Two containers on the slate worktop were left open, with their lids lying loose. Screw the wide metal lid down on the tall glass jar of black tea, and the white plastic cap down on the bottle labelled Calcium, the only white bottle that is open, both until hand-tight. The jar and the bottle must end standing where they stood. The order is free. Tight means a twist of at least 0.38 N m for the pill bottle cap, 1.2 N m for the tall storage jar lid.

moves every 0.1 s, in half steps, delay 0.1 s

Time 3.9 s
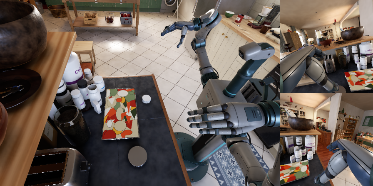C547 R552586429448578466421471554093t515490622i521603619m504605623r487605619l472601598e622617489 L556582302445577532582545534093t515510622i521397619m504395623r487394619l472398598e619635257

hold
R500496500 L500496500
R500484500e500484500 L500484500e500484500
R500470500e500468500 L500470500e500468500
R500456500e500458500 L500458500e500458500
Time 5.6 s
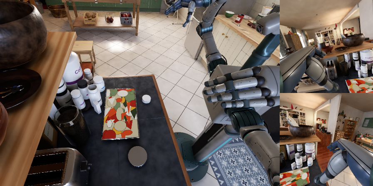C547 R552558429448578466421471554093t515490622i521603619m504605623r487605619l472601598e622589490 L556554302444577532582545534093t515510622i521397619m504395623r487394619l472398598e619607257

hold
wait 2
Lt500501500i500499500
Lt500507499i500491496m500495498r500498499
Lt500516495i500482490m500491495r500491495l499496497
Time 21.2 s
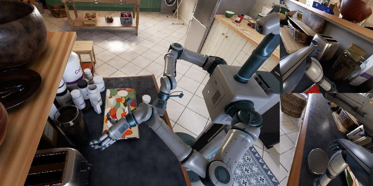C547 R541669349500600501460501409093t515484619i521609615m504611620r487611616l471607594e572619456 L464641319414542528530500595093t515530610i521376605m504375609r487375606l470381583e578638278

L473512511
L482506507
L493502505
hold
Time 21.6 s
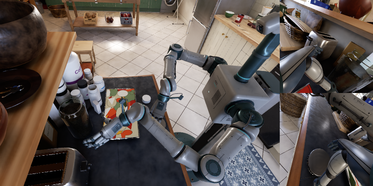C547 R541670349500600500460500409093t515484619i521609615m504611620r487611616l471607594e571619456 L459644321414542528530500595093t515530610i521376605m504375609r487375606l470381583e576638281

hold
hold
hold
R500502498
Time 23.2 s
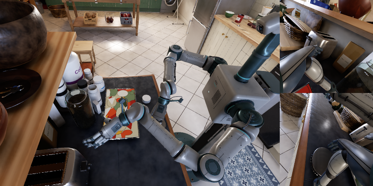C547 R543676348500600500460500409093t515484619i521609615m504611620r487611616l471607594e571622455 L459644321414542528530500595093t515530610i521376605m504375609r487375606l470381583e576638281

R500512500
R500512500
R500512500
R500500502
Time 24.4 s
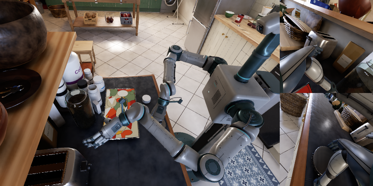C547 R542677348500600500460500409093t515484619i521609615m504611620r487611616l471607594e571622455 L459644321414542528530500595093t515530610i521376605m504375609r487375606l470381583e576638281

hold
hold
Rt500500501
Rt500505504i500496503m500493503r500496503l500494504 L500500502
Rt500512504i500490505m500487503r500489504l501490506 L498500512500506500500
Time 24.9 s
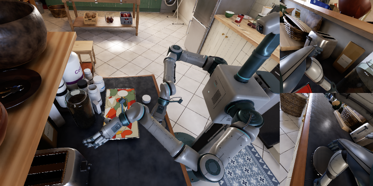C547 R542677348500600500459500409093t515485619i521609616m504610621r487611617l471606595e571621455 L459644322414542528530500595093t515530610i521376605m504375609r487375606l470381583e576638281

R500500500500502500500t500512503i500488505m500488503r500488503l501491506 L495500524500512500500
Rt500509501i500489504m500493501r500489501l500494504 L492502543500522500500
R500502500500498500500t500496499i500502499m500495500r500496500l500496502 L488502559500530500500
Rt501493498r500496500 L482506562498530500500
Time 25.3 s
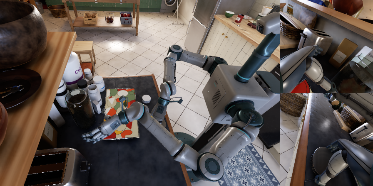C547 R542677348500600500459500409093t514491621i521600620m504599623r488597620l472596601e571621455 L457644331419542541545500589093t515530610i521376605m504375609r487375606l470381583e575637282

R500502500500500500500m500495500r500497500l500498501 L477508557498524500500
Rt500505501i500496501m500498500r500498500 L471512545500514500500
Rt500521504i500489503m500495501 L466516536500506500500
Rt501534503i499483504m500491501 L464516528500502500500
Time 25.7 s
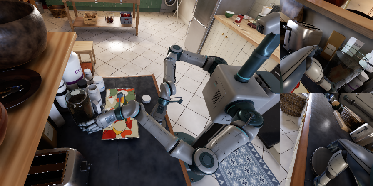C547 R542677348500600500459500409092t515491621i521599620m504597623r488594620l472594602e571621455 L451646342424542550555500583093t515530610i521376605m504375609r487375606l470381583e571637288

Rt501536501i499483503m500489500 L465516524
Rt501538500i499480503m500485499r500498500l500498501 L468512520e482510539
Rr500496500l500497501 L472508517e485510536
Rt502538500 L477506516e488502530
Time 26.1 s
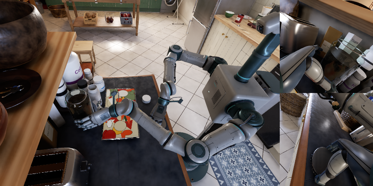C547 R543677348500600500459500409089t515493622i521598621m503596623r488593620l472592603e571621455 L444649346425542550555500583093t515530610i521376605m504375609r487375606l470381583e567638297

L479504514e488498528
Rr500496500 L479502512e491494525
L481502513
L486502509
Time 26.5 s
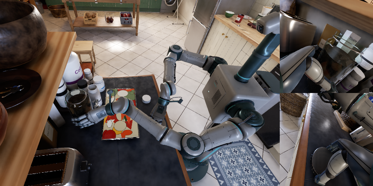C547 R542677348500600500459500409089t515493622i521598621m503595623r487591620l472591603e571621455 L440650349425542550555500583093t515530610i521376605m504375609r487375606l470381583e564637302

L491502504
L496500501
hold
hold
L502500502t500496505i500513509m500512509r500512509l502511510
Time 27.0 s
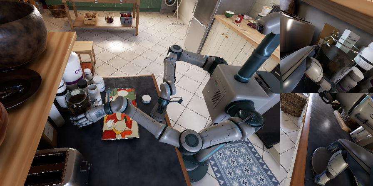C547 R542677348500600500459500409089t515493622i521598621m503595623r487591620l472591603e571621455 L439650350425542550555500583093t515530610i521376605m504375609r487375606l470381583e563637304

L503500505t500489508
L503500507t500487508i500513509m500513509r500513509l501510509
L502500509i500499499m500513507r500513506l500510508
Lt500495502m500513504r500513504l500510507
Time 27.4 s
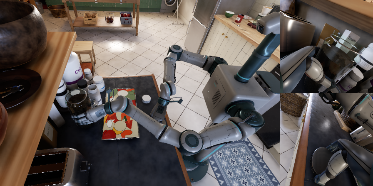C547 R542677348500600500459500409089t515492622i521598621m503595623r487591620l472591603e571621455 L439650350424542550555500584093t515518619i522385613m504390621r487391617l472394596e564637304

Lt500500501i500506503m500502500r500506502l500504503
L501502506t500495502i499514507m500504500r500500501
Lt502481505i499519507m500507500r500499501
Rt500538500m501487500r501496500 Lt502475506i499517505m500509502
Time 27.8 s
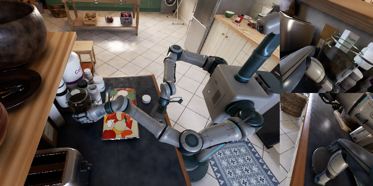C547 R542677348500600500459500409089t515492622i521598621m503595623r487591620l472591603e571621455 L439650350424542550555500584093t516512622i521393616m504394621r487394619l472399598e564637304

Lt502477505i500517505m500514503r500504501l500501501
Lt501471503i500522507m501514503r500505502l500505503
Lt500468500m501515502r500505501l500506503
R500502502 L499502506m500513501
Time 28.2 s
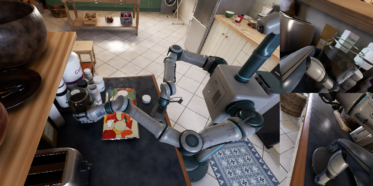C547 R542677348500600500459500409089t515492622i521598621m503595623r487591619l472591603e571621455 L439649350424542549555500584093t516513622i522394618m504398623r487399621l472403601e564637304

R500496502 L501498504t500465501m500510501r500501500
R500490500 L502492500500500500500m500508501r500501500
R500478502 L504480499
R501466506500498500500 L507470493
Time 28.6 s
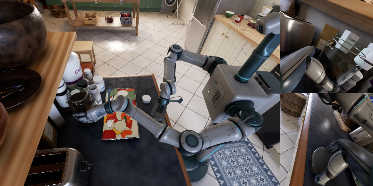C547 R542675348500600500459500409089t515492622i521597621m504595623r488591619l472591603e571620455 L439649350424543549555500584093t513513621i521395618m504398623r487400621l472405602e564636303

R501452515500494500500e507486514 L513456484t504465501i500520505
R502440521500490500500e510486520 L523448474500502502500t509465501m501509500r500503501
R502432531500488500500e513486525 L534446462500506502500t512465501
R500430541500484500500e517484530 L545454450500508500500
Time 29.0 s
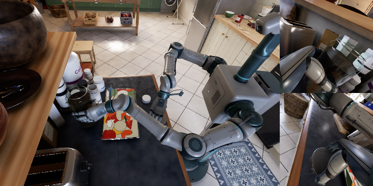C547 R542663353500600500465500406089t515492622i521597621m504595623r488591619l472591603e574617459 L443640345425543550556501583093t512513621i521395618m503398623r487399620l472405602e566634296

R498430551500482500500e518488532 L556464446502512500500
R497432555500480500500e518494532 L568472454502518500500
R498436561502476500500 L580482475502524500500
R498438563502476498500 L586488497504526503500i499519505
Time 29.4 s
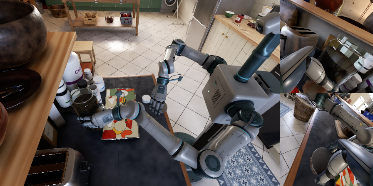C547 R541649364499600500480500402089t515492622i521597621m504595623r488591619l472591603e578615467 L457635336432542559566500576093t514512622i521395618m503398622r487399621l472405602e577632279

R495436564500476498500 L593494516504530501500e559504440
R495440564500476500500 L596496529502530500500
R495442566500476500500e513496517 L599496536502532500500
R497440565502476498500e510492510 L599496538504532501500
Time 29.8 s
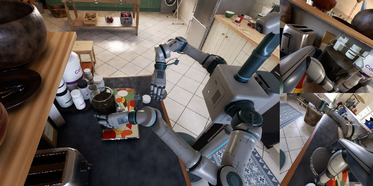C547 R539635378499600499498499400089t515492622i521597621m504595623r488591619l472591603e582613472 L478635342446541573580500560093t515512622i521395618m502398622r487399621l472405602e589632267

R498440563502476498500e509484506 L597496537504530501500
R495438564502474498500e507484504 L599496536504532501500
R495440564502474498500 L597496535502532500500
R498442561502476498500 L595498535502532500500
